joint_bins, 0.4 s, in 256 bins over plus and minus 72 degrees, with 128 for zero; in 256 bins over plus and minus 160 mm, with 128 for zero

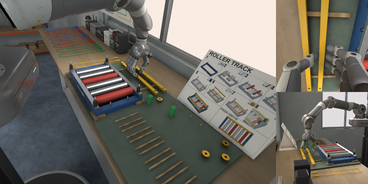R joints -21 76 43 59 -68 73 -156, 586 466 880, -3 -1 -100, -95 -31 3, 24, tips 0 -25 175, 30 23 178, 0 23 178, -30 23 178. Torso joints 871. Base. Camera 341 -391 1363, 24 78 -58, 97 -24 8

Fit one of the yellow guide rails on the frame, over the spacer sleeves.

127 131 127 127 128 126 129 42 128 128 128 128 128 128 128 128 128 128 128 128 128 128 128 128
